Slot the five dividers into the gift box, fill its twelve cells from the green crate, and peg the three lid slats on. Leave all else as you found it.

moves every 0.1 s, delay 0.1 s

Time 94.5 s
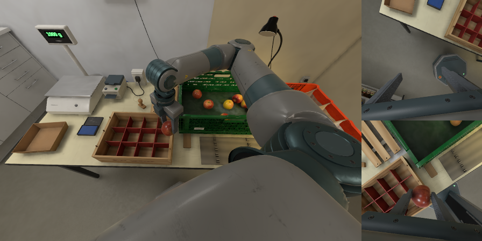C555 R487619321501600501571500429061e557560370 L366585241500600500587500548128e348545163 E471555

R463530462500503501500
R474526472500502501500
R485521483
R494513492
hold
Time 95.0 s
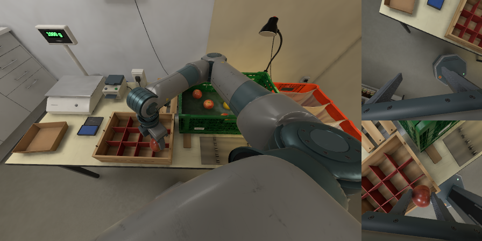C555 R475630309500600500568500427061e536571367 L366585241500600500587500549128e349545164 E471555

hold
hold
hold
hold
hold
R502499500
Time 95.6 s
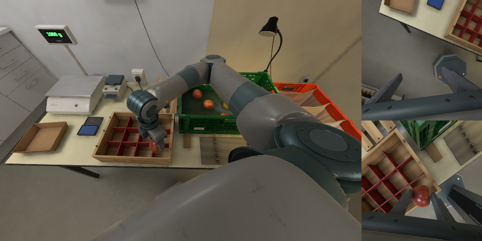C555 R474632308500600500568500427061e535572367 L366585241500600500587500549128e348545163 E471555

R503499500
hold
R502499500
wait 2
R501509500
R502520500
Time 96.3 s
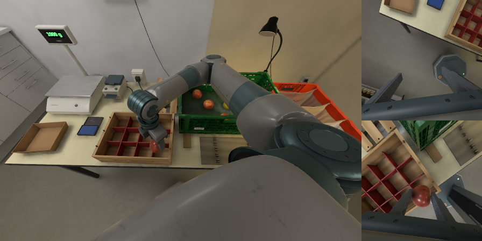C555 R475632308500600500568500427061e535572367 L366585241500600500587500548128e348545163 E471555

R502533500e506520495
R502541500e508524494
R502545500
R502544499
R502538499
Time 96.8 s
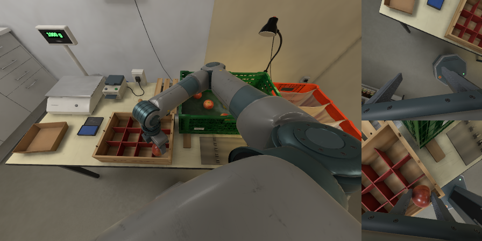C555 R475645309500600500568500427061e537581365 L366585241500600500587500548128e348545163 E471555

R501531500
R501524500
R501519499500500500510
R501512499500500500505
hold
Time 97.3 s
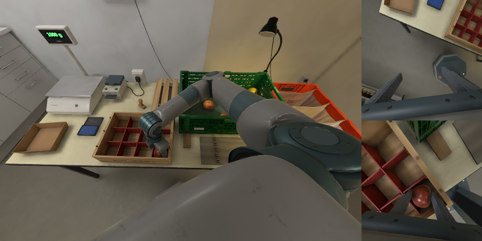C555 R475658308500600500568500427070e540589362 L366585241500600500587500548128e348545163 E471555

hold
hold
hold
R501487500
R501473500
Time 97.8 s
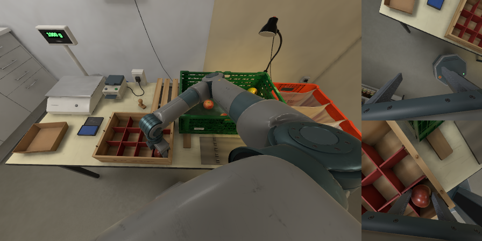C555 R475660308500600500568500427066e540590362 L366585241500600500587500549128e348545163 E471555

R501454500
R503443501
R511439507
R521441515500500500518
R533447523e540458514
